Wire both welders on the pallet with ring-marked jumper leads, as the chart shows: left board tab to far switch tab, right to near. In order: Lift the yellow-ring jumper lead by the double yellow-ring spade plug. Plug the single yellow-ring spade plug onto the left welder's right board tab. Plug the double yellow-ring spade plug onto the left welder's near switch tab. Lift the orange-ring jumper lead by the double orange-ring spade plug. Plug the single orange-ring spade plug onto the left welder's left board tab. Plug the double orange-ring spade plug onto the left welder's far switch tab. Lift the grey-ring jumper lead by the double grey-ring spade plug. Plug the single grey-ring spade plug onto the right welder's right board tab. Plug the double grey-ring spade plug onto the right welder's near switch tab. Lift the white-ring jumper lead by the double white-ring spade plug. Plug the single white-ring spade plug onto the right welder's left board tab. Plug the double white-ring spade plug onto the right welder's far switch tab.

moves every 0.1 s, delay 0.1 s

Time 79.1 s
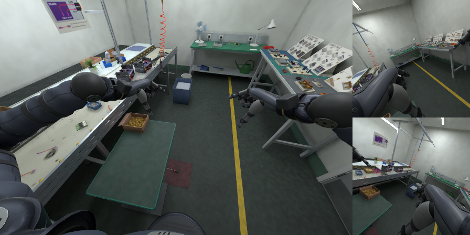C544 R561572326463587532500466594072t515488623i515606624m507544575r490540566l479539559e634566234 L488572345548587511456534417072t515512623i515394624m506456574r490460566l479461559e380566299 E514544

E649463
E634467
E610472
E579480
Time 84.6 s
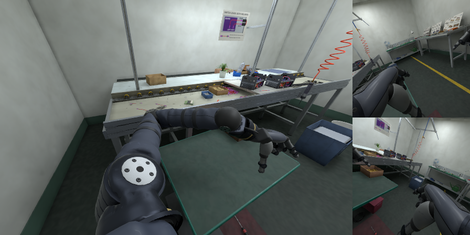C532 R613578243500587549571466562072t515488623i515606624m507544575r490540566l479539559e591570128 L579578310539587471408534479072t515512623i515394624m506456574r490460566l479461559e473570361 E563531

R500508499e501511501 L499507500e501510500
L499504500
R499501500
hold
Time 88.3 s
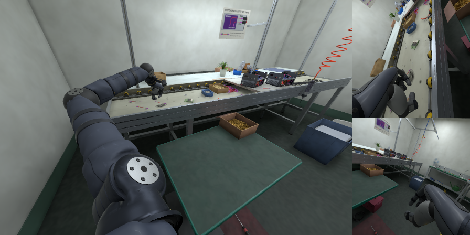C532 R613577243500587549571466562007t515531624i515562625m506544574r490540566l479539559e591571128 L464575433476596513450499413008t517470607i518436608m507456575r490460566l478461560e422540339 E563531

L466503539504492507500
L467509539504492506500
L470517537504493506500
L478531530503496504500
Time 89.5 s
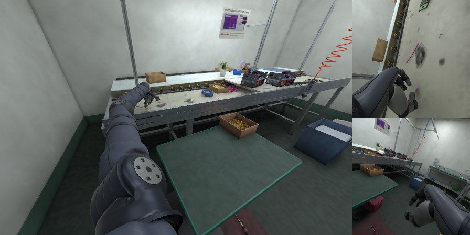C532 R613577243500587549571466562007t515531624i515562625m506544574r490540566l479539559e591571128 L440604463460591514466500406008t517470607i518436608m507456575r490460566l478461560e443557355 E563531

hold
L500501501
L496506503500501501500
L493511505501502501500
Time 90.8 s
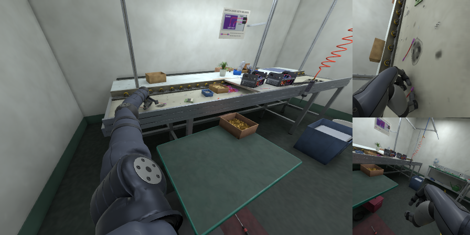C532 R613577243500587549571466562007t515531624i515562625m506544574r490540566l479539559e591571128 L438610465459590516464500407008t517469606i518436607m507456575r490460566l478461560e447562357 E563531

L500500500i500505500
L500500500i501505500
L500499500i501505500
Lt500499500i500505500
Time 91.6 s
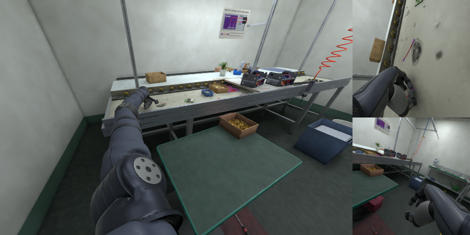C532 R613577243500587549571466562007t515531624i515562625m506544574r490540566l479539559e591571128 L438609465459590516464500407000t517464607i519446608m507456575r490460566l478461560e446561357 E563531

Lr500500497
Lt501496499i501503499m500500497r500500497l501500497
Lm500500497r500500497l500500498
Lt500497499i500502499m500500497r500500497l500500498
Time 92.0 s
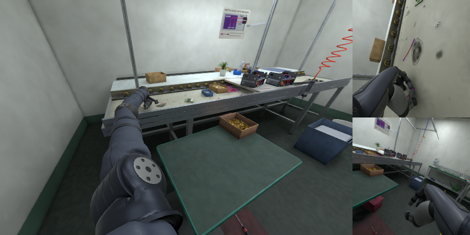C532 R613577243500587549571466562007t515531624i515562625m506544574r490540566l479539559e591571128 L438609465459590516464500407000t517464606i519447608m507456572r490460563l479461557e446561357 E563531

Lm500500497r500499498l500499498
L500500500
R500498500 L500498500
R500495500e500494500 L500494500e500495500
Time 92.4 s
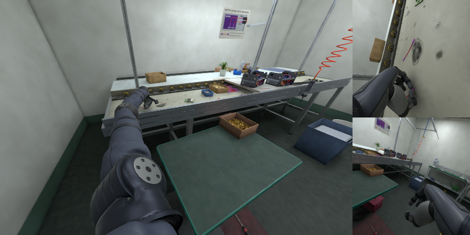C532 R613577243500587549571466562007t515531624i515562625m506544574r490540566l479539559e591571128 L438609465459590516464500407000t517464607i519446608m507456568r490459561l479460555e446561356 E563531

R500491500e500489500 L500490500e501490500
R500487499e500486500 L500487500e501487500
R500484499e500484500 L500484500e500484500
R500480500e500482500 L500481500e500482500
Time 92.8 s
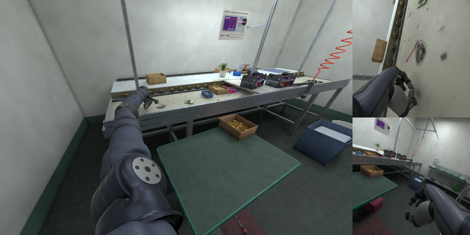C532 R613577243500587549571466562007t515531624i515562625m506544574r490540566l479539559e591570128 L438609465459590516464500407000t517464607i519446608m507456568r490459561l479460555e447561357 E563531

R500477500e501480501 L500477500e500480500
R500476500e501479501 L500476500e500480500
R500479500e501480501 L500478500e500480500
R500481500e500481500 L500481500e500481500
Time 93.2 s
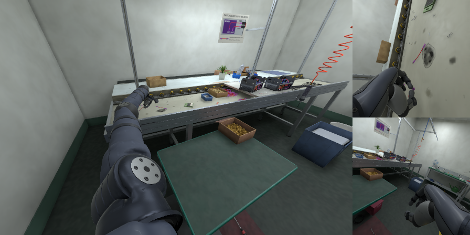C532 R613575243500587549571466562007t515531624i515562625m506544574r490540566l479539559e591571128 L438607465459590516464500407000t517464607i519446608m507456568r490459561l479460555e446562356 E563531

R500481500e500482500 L500481500e500481500
R500481500e500481500 L500481500e500481500
R500482500e500481500 L500481500e500481500
R500481499e500481500 L500481500e500481500
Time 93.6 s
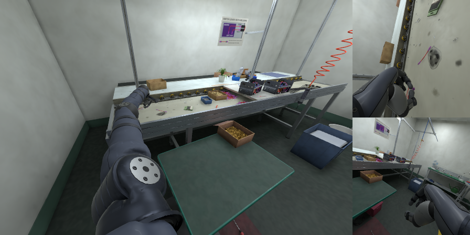C532 R613575243500587549571466562007t515531624i515562625m506544574r490540566l479539559e592571128 L438607465459590516464500407000t517464607i519446608m507456568r490459561l479460555e447562356 E563531

R500481499e500482500 L500481500e499482500
R500483500e500483500 L500483500e499484500
R500485500e500484500 L500485500e500485500
R500485500e500485500 L500485500e500485500
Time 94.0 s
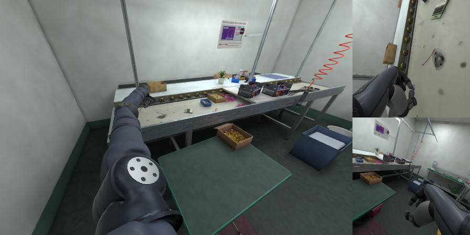C532 R613575243500587549571466562007t515531624i515562625m506544574r490540566l479539559e592570128 L438607465459590516464500407000t517464607i519446608m507456568r490459561l479460555e447561357 E563531

R500485500e500485500 L500484500e499485500
R500486500e499486500 L500486499e499485500
R500485500e499485500 L500485500e500484500
R500482500e500482500 L500482500e500482500
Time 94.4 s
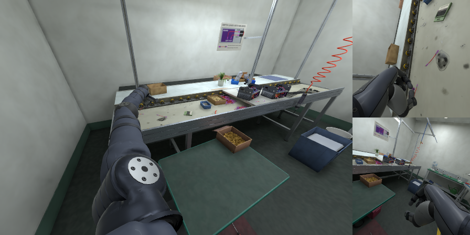C532 R613575243500587549571466562007t515531624i515562625m506544574r490540566l479539559e592571128 L438607465459590516464500407000t517464607i519446608m507456568r490459561l479460555e446561356 E563531

R500481500e500481500 L500481500e500482500
R500483499e500482500 L500482500e500482500
R500483499e500483500 L500482500e500483500
R500483500e500484500 L500483500e500484500
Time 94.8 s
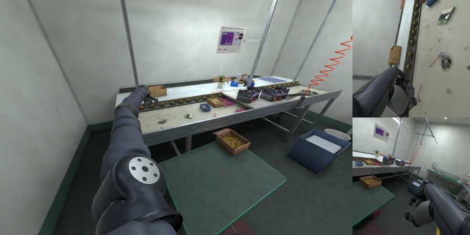C532 R613575243500587549571466562007t515531624i515562625m506544574r490540566l479539559e592571128 L438607465459590516464500407000t517464607i519446608m507456568r490459561l479460555e447562356 E563531

R500484500e500484500 L499484500e499484500
R500485500e500484500 L500485500e500484500
R500483500e500484500 L500483500e499484500
R500483500e500484500 L500484500e499484500
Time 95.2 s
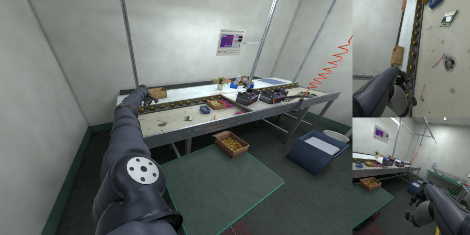C532 R613575243500587549571466562007t515531624i515562625m506544574r490540566l479539559e592570128 L438607465459590516464500407000t517464607i519446608m507456568r490459561l479460555e447561356 E563531

R500485500e499484500 L500485500e500484500
R500483500e500483500 L500483500e500483500
R500483499e499483500 L500483500e499483500
R500484499e499484500 L500483499e499483500
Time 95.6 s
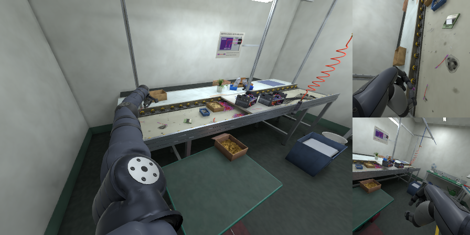C532 R613575243500587549571466562007t515531624i515562625m506544574r490540566l479539559e592571128 L438607465459590516464500407000t517464607i519446608m507456568r490459561l479460555e447562357 E563531

R500483500e500483500 L500482499e499483500
R500482500e500483500 L500482500e500483500
R500483500e500483500 L500483500e501483500
R500483500e500482500 L500483500e500483500
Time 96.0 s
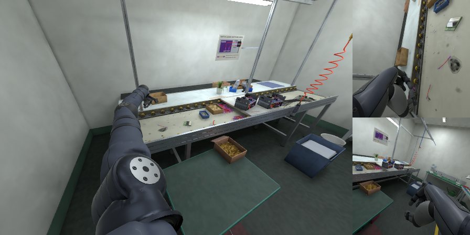C532 R613575243500587549571466562007t515531624i515562625m506544574r490540566l479539559e592571128 L438607465459590516464500407000t517464607i519446608m507456568r490459561l479460555e446562356 E563531

R500482500e500482500 L500482500e500483500
R500482500e500483500 L500482500e500482500
R500482500e500482500 L500482500e500481500
R500482500e499481500 L500481500e500481500
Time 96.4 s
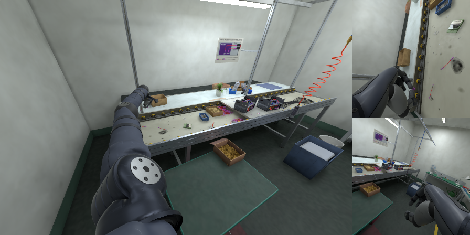C532 R613575243500587549571466562007t515531624i515562625m506544574r490540566l479539559e592570128 L438607465459590516464500407000t517464607i519446608m507456568r490459561l479460555e446561356 E563531

R500483499e499481499 L500482500e500481500
R500485499e498482498 L500486500e500482500
R500489500e499485499 L500489500e500486500
R500493500e500491500 L500493500e499491500
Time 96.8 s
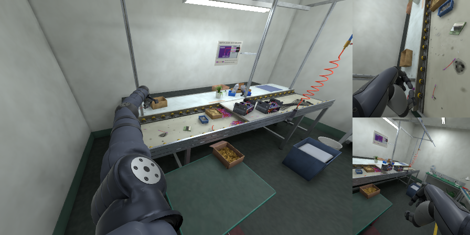C532 R613576243500587549571466562007t515531624i515562625m506544574r490540566l479539559e591570128 L438608465459590516464500407000t517464607i519446608m507456568r490459561l479460555e447561357 E563531

R500496500 L500496500
hold
hold
hold
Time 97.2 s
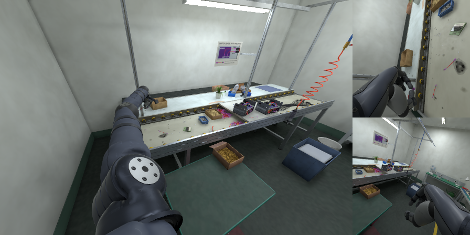C532 R613577243500587549571466562007t515531624i515562625m506544574r490540566l479539559e591570128 L438609465459590516464500407000t517464607i519446608m507456568r490459561l479460555e447561357 E563531

E495502
E476507
E446516
E413526
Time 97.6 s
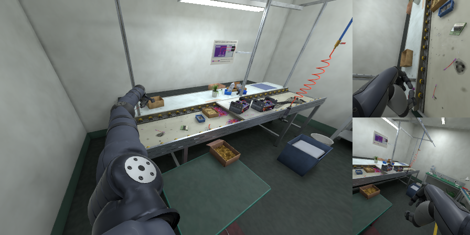C533 R612576249497587549567466566007t515531624i515562625m506544574r490540566l479539559e596570133 L425608462458590514469500405000t517464607i519446608m507456568r490459561l479460555e440561354 E560532

E385535
E368540
E364541
E374538
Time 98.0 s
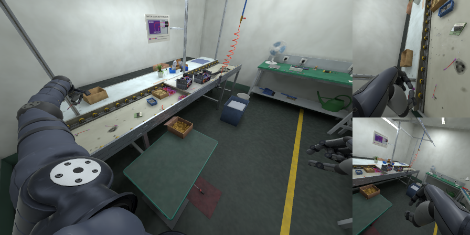C541 R588573302475587541528466590007t515531624i515562625m506544574r490540566l479539559e629566193 L323605401457590492517500402000t517464607i519446608m507456568r490459561l479460555e387557313 E532541

E398531
E432520
hold
hold
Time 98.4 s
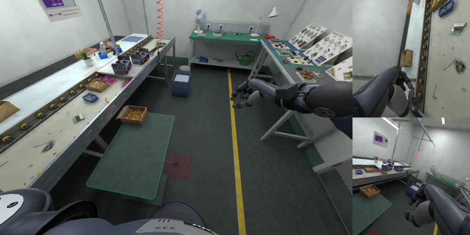C549 R549570334460587527489466593007t515531624i515562625m506544574r490540566l479539559e632564251 L267602315464590475556500417000t517464607i519446608m507456568r490459561l479460555e362555261 E507548

hold
hold
hold
hold
R498501500 L503499501501500500500
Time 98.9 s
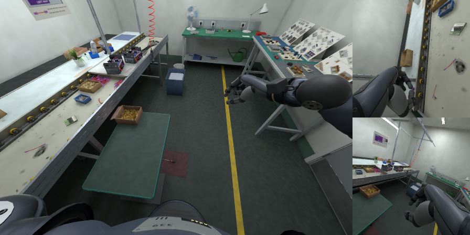C549 R546570336459587526486466593007t515531624i515562625m506544574r490540566l479539559e632564255 L265602308464590474559500419000t517464607i519446608m507456568r490459561l479460555e361554257 E506549

R490506505499499500500 L517498506503500497500
R481512511497498500500 L534499510504501493500
R473517517495497500500 L544500513504501491500
R466521521495496500500 L548500515505501490500
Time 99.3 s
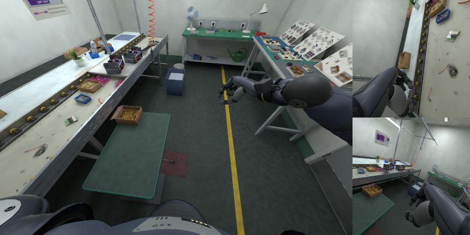C549 R540574339458588522484469594007t515531624i515562625m506544574r490540566l479539559e629566261 L275602311470593478558500419000t517464607i519446608m507456568r490459561l479460555e360549249 E506549

R461524523495496500500 L549500516506501489500t501497498
R460525523494496500500 L549500515506502489500i500503499
R460524523494496500500 L549499514505502489500t501496498m500500499r499499499l500500499
R461523523495496500500e467509532 L549498515505501489500i501504498
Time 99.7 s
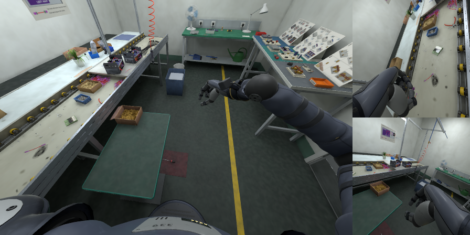C549 R523584348457590511478477595007t515531624i515562625m506544574r490540566l479539559e617573278 L297602318483598486556498417000t518464607i519446608m507456568r490459561l479460555e360540239 E506549

R461524523495496500500 L549499516506501489500m500500498r500499498
R461524523495496500500 L549499516506501490500l500500499
R461524523495496500500 L548499515506501490500
R461524523495496500500 L548499515506502490500
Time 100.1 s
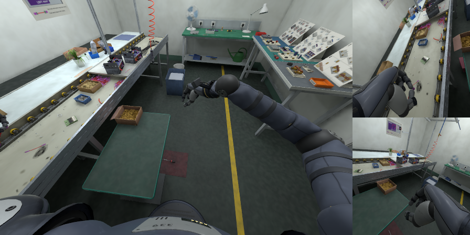C549 R506595358457590500471486595007t515531624i515562625m506544574r490540566l479539559e602578292 L319602325498600495555497416000t518464607i519447609m507456566r490458559l478460553e361536234 E506549

R460524523495496500500 L548499515506502490500
R461524523495497500500 L548499515505501489500
R463522522495497500500 L548499516505501489500t501497498i500503498
R466521521495497500500 L549500516506501490500m500500501
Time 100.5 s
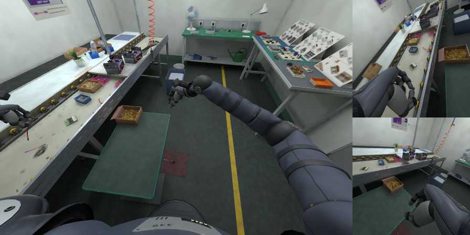C549 R490605367457590491466493594007t515531624i515562625m506544574r490540566l479539559e583581301 L337602331511599502553496415000t518464607i519447609m507456566r490458558l478460553e362534233 E506549

R471518518496497500500 L549500515506502490500r500500501l501500501
R477514514497498500500 L548500514505502490500m500500502e498508503
R487508508 L548499515505501490500t500497499
R496502503 L548500515505501490500
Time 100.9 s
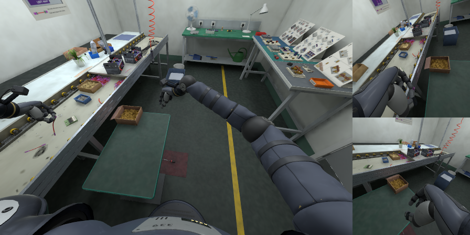C549 R476613374459589482461501592007t515531624i515562625m506544574r490540566l479539559e566581306 L362602339527596511550495413000t518464606i519447608m507456567r490458559l479460554e362536233 E506549

R501500501 L549500515506502490500
L549499515506502490500
L548500515505501490500
L547501515505501491500
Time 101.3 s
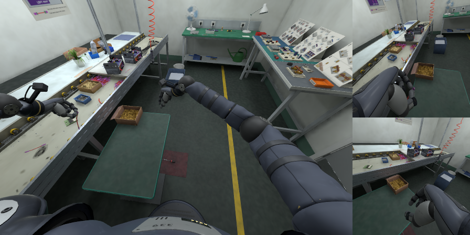C549 R476614375458589483462500592007t515531624i515562625m506544574r490540566l479539559e564581306 L381601345540590517547495412000t518464607i519447608m507456567r490458560l479460554e360540237 E506549

L548501515506501491500
L549500515506501490500
L549500515506501490500
L548500515506502490500
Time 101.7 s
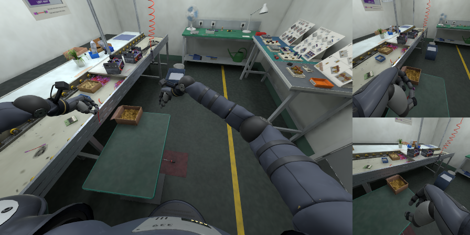C549 R476614375458589483462500592007t515531624i515562625m506544574r490540566l479539559e564581306 L406601353554581524545496411000t518464607i519447608m507456567r490458560l479460554e360546245 E506549

L548501515505502490500
L548501515505501490500
L548500515506501490500
L548501515506501491500
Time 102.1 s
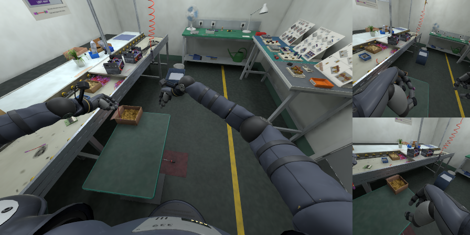C549 R476614375458589483462500592007t515531624i515562625m506544574r490540566l479539559e564581306 L428601360566569529543497410000t518464607i519447608m507456567r490458560l479460554e361555256 E506549

L548501515505501491500
L548501515505501490500
L546500515506501490500e517529529
L544501514505501491500
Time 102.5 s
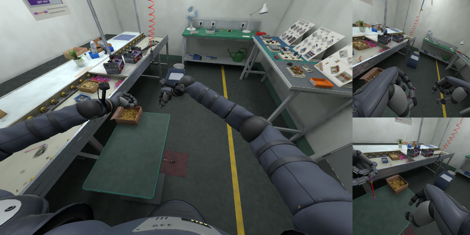C549 R476614375458589483462500592007t515531624i515562625m506544574r490540566l479539559e564581306 L449601366576557532540498409000t518464607i519447608m507456567r490458560l479460554e366568269 E506549

L542501513505501492500
L541501512505500492500
L528500509503500494500
L511500503
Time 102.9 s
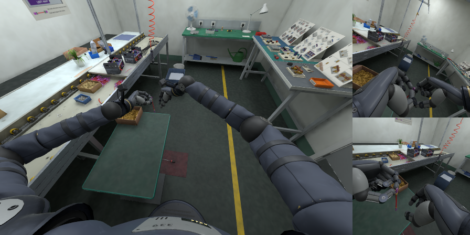C549 R476613375458589483462500592007t515531624i515562625m506544574r490540566l479539559e564581306 L466601372582546535539500408000t518464607i519447608m507456567r490458560l479460554e375581280 E506549

L501499500501500500500
hold
hold
hold
